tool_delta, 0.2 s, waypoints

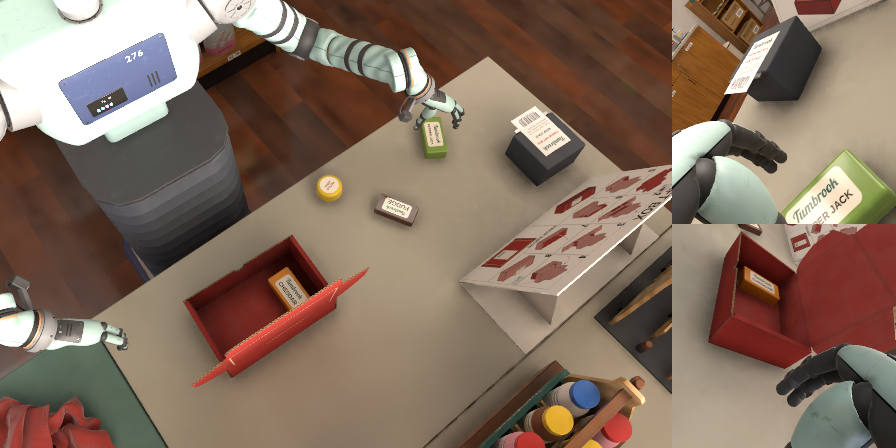R -399 982 253, 0 100 0, 100 0 2, 54, tips 13 6 104, 18 73 105, 3 73 105. L 239 1060 774, 0 100 0, -100 0 -8, 76, tips 12 5 105, 17 -83 105, 4 -84 105. Base. Camera 1123, 1 90 44, 100 -1 0

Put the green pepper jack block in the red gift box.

R500500500500500500501t500501501i500501500m500500500 L502502529500499500475t500487500i500515500m500514500 B500499500
